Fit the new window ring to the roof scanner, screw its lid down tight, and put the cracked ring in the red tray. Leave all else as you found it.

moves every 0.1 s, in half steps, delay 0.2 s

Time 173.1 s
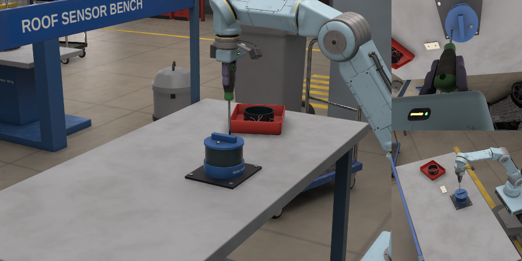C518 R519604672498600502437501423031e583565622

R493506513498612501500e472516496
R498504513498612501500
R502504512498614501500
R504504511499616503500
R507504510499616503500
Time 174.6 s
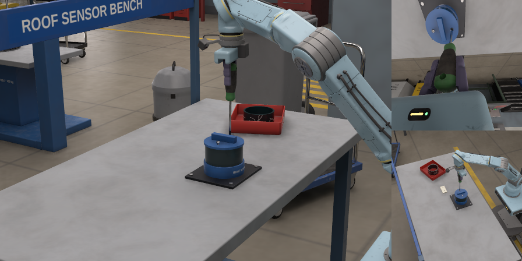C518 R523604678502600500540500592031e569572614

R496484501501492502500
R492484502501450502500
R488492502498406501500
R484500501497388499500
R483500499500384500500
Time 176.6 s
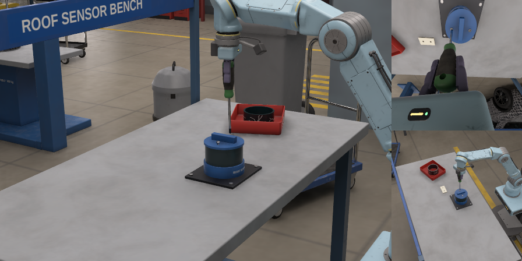C518 R521601670499600500501500400031e587563624

R512498505500402500500
R513498507498402501500
R511500509498412501500
R507500508500424500500
R504502505500450500500
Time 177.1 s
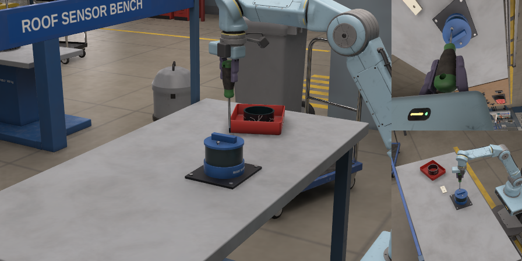C518 R524601672499600499580500440031e591562627

R501506502500480500500
R501510502
R500514500500500500500
R500512500
hold
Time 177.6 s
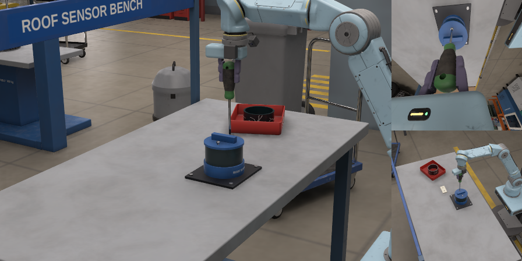C518 R525603673499600499592500460031e592562628

hold
R497506497499530498500
R494508494500560500500
R491508492500580500500
R489508493499592498500
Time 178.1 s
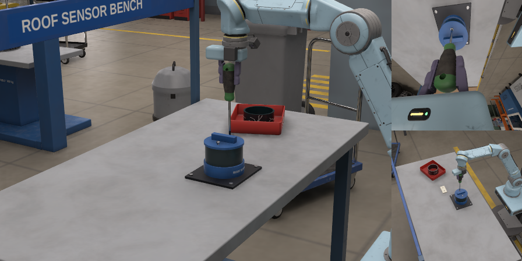C518 R525604672499600499584501447031e592562627

R487508493499600498500
R486508496499602498500
R487508498499602498500
R485508500497606499500
R486508502497608499500
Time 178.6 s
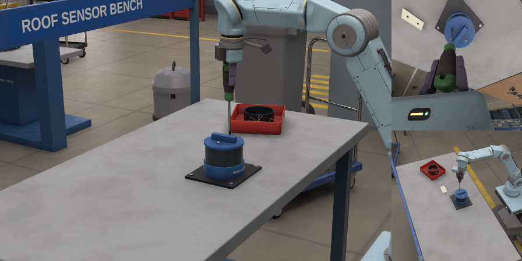C518 R521604671498600501502501400031e588563623

R485508505497608499500
R487508506497608499500
R490508509498610501500
R491508511498612501500e470516492
R493508513498612501500e469518493
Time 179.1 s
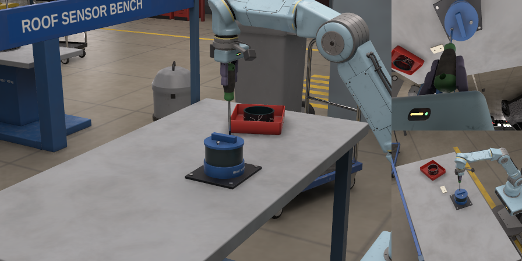C518 R518604672499600502422501437031e582566622

R495508512498614501500
R500506513498614501500
R504506513497616503500
R507506510499620503500
R509506508499620503500
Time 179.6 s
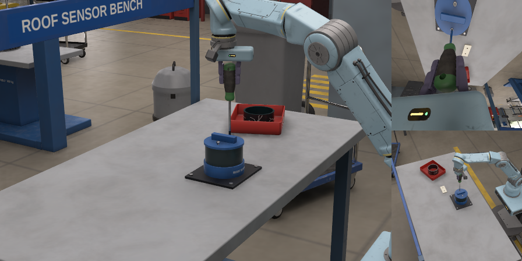C518 R518604676501600502407500537031e575570620

R508506506498618501500
R512506505499618503500
R513506500499618503500
R511506496501618502500e480508470
R507498496501584502500
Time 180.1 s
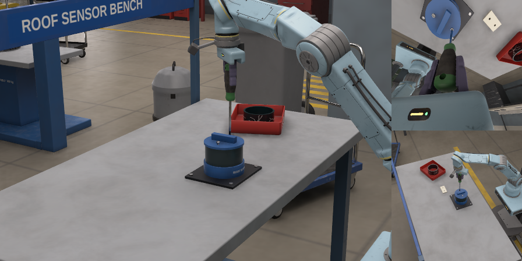C518 R522604679502600500492500600031e571572617

R501488497
R494484502499474503500
R488490502501418502500
R484500503500390500500
R485500498500386500500
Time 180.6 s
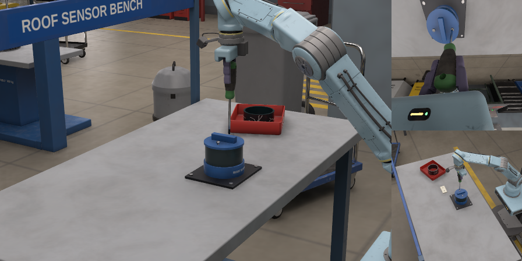C518 R522602678501600500521500598031e571572617

R486500494499386498500
R486498490499384498500
R488498489498386501500
R492500488498386501500
R495502485500386500500
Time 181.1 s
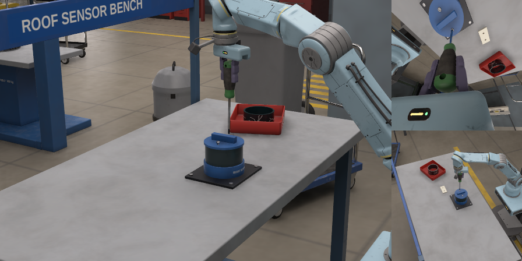C518 R518602677501600501422500563031e575570622

R497500484500386500500
R502498485500390500500
R504500486500390500500
R507500487500390500500
R509500489499392498500
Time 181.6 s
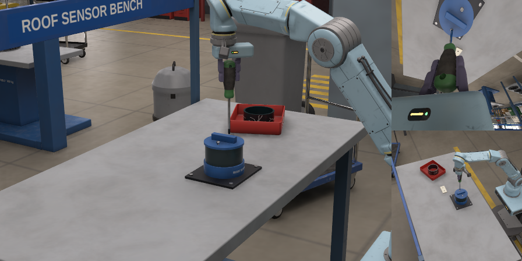C518 R517602673499600501408500461031e581566623

R512500490500394500500
R515500493500394500500
R516498497500394500500
R513500500500398500500
R513500502500398500500
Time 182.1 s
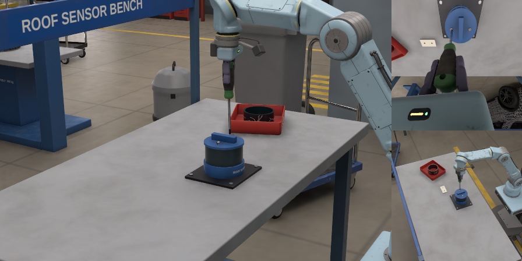C518 R521602670499600500486500401031e588563624

R514498504500400500500
R513498507500402500500
R509500508498408501500
R507500508498420501500
R504502507500442500500
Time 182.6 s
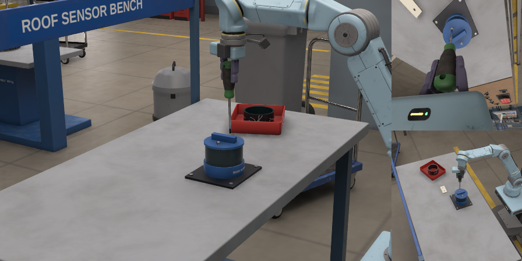C518 R524602672499600499572500431031e592562627

R503504503500472500500
R500510500
R500514500
R500512500
R500508500
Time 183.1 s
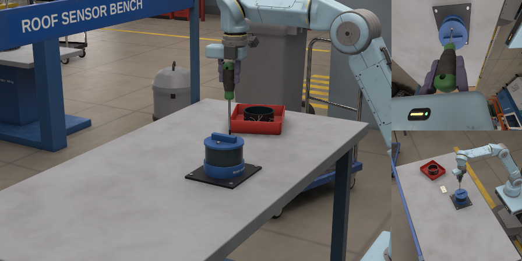C518 R525604673499600499592500460031e593562629

hold
hold
R497508497499528498500e491500490
R494508494499560498500e489500485
R491508492499582498500
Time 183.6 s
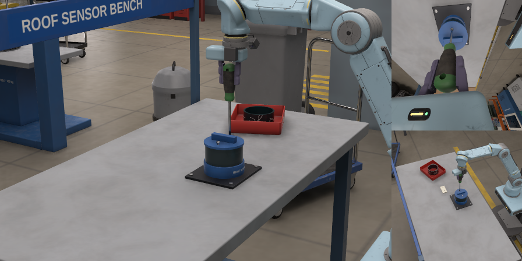C518 R525604672499600499588501453031e592562628

R489508493500592500500
R487508493499598498500
R486508494499602498500
R485508498499604498500
R485508500498606501500
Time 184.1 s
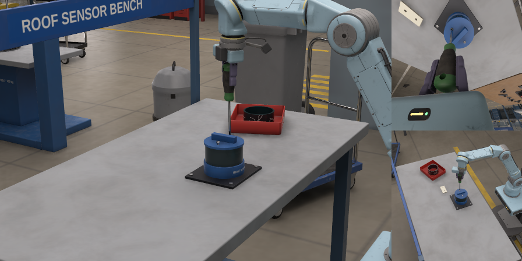C518 R521604671498600501512501401031e589562624

R486508502498608501500
R487508504497606499500
R485508507497606499500
R488508510498610501500
R493508511498612501500
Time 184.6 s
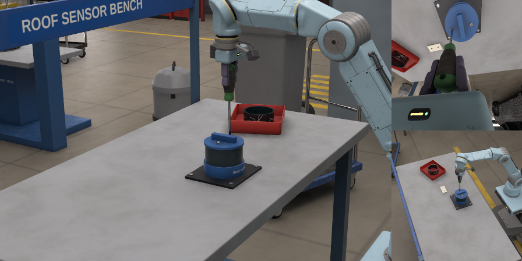C518 R518604672499600502430501429031e583565622

R493508513496612501500
R496508514496614501500
R500508513498614501500
R502508512499614503500
R505508511499614503500e480512489
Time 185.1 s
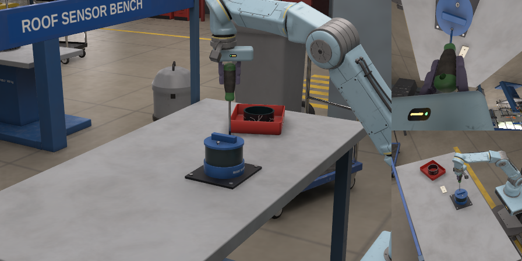C518 R518604676501600502407500536031e577569621

R507508508499618503500e479512486
R510508505499618503500
R512508505499616503500
R511508501499618503500
R511506496501618502500
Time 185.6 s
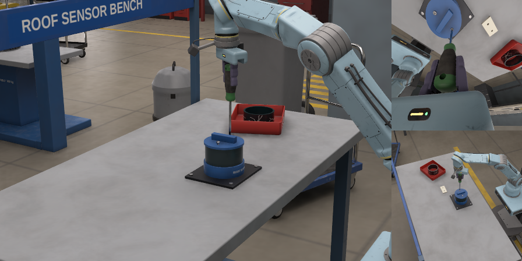C518 R521604679502600501479500598031e572571618

R507500496501588502500
R501490497501540502500
R494484502501480502500
R489488504499424503500
R484498503498392501500
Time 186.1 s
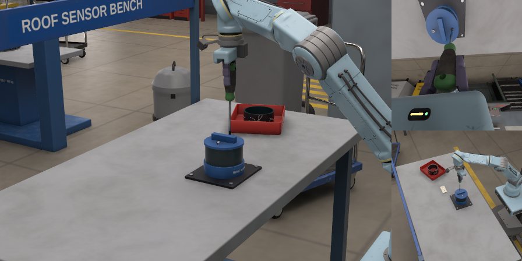C518 R522602678501600500523500597031e571572616

R485500498500386500500
R486498494500384500500
R485500492500384500500
R488500489498384501500
R491500486499390498500
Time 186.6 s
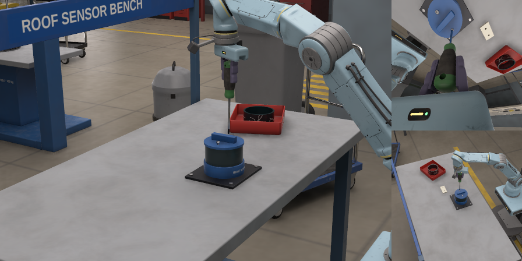C518 R518602677501600501431500572031e575570621

R494500487499390498500
R497500484500388500500
R502500485500390500500
R505500484500390500500
R507500487498390501500
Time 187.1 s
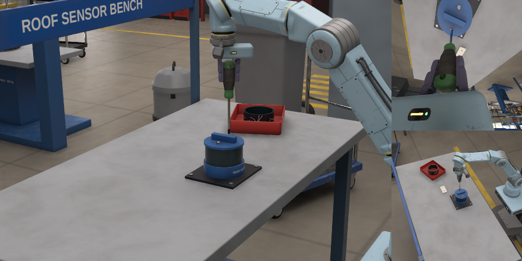C518 R517602674500600502403500475031e580567623

R510498491499394498500
R510500491500394500500
R512500492500394500500
R515498495500394500500
R514500498500396500500
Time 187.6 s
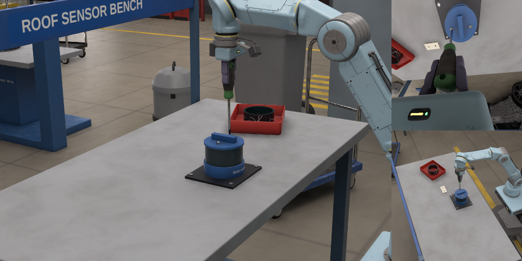C518 R520602671499600500471500404031e586564624

R515500502500398500500
R514500504500400500500
R513498507500402500500
R509500508500406500500
R507500508498418501500
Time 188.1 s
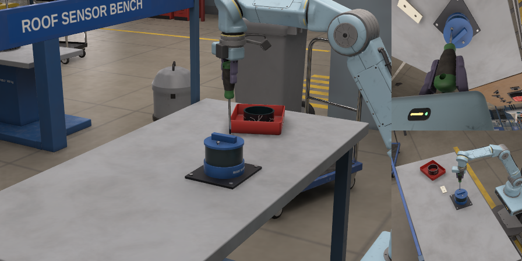C518 R524602672499600500570500428031e591562627

R504502507498436501500e500502506
R504504505500466500500
R502508499
R500512500
R500514500
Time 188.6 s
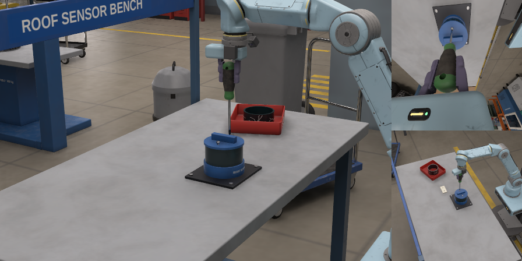C518 R525603673499600499592500460031e592562628

hold
hold
hold
hold
R497508497499528498500
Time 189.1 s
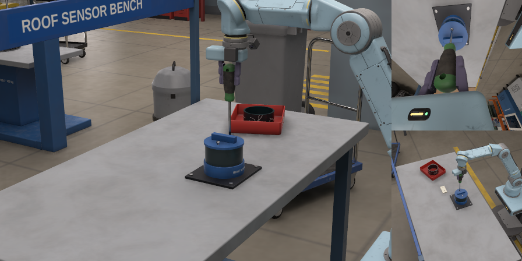C518 R525604673499600499592501460031e593562628

R494508494499560498500
R491508492499582498500
R489508493500594500500
R487508493499598498500
R486508496497602499500
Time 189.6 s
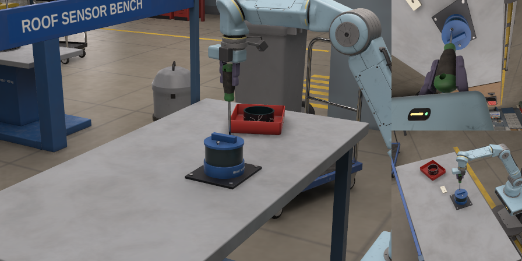C518 R523604671498600500556501417031e591562625

R487508498497604499500
R485508500500602500500
R485508500497604499500
R487508504497606499500
R487508506498608501500
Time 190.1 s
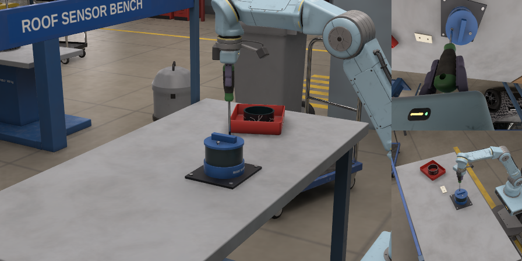C518 R519604671498600502455501410031e586564623

R488508510498610501500
R491508511496612501500
R493508513496612501500
R495508512496612501500
R500508513496612501500
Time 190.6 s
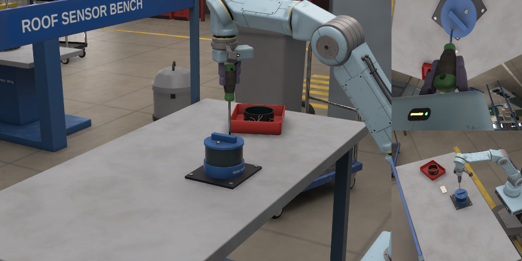C518 R518604675500600503400500493031e580567622

R502508512499614503500
R505508511499616503500
R507508510499616503500
R509508508499618503500e481508485
R510508505499618503500e481508479
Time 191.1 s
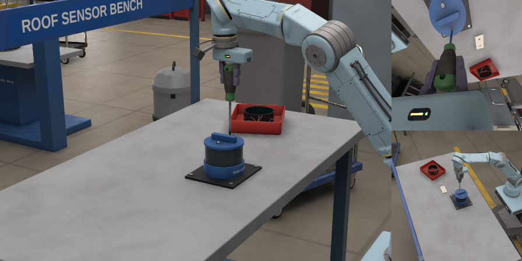C518 R520604678502600501446500584031e575570621

R511508501499618503500
R512508498501618502500
R510502497501592502500
R503490497501546502500
R496486499501486502500
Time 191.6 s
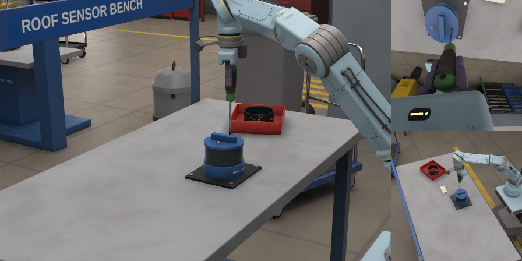C518 R523604678502600499538500593031e570572616

R489490504501428502500
R484496503498394501500
R485500498498386501500
R486500496500388500500
R487500493500390500500
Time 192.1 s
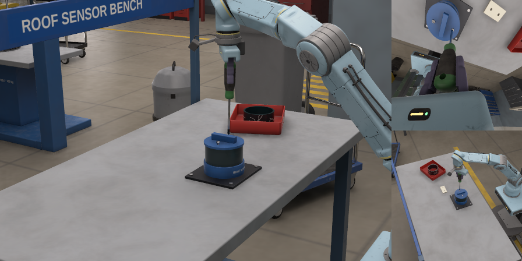C518 R520603678501600500461500592031e573571620

R488500489499388498500
R490500486499388498500
R493498485500388500500
R498500486498390501500
R502500485498390501500
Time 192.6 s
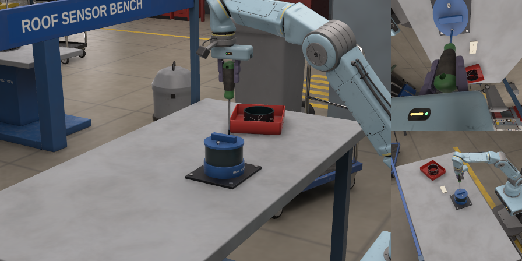C518 R517603675500600501402500521031e577569622

R502500487500388500500
R506498486500388500500
R509500489500392500500
R512500490500394500500
R514500491500394500500
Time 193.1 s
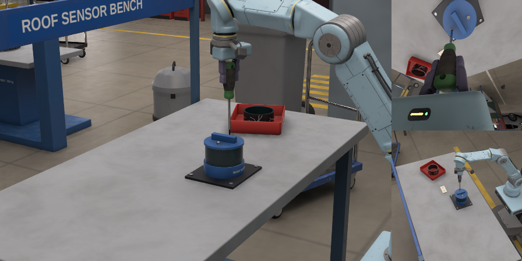C518 R518603672499600501433500426031e584565624

R513498494500396500500
R514500498500396500500
R515500502500396500500
R514498504500400500500
R513498507500402500500
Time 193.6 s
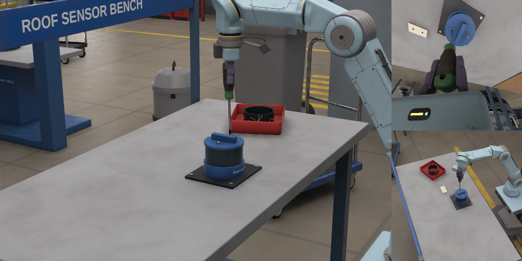C518 R522603671499600500526500404031e590562625

R511500507500404500500
R507500510500414500500
R504500507498432501500
R504504505500460500500
R503508501500488500500
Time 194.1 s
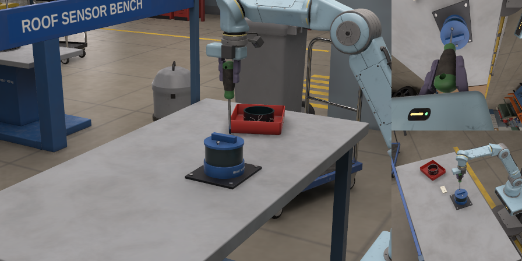C518 R525602672499600499589500455031e593562629

R499512498500498500500
R498514501
R500510500
hold
hold
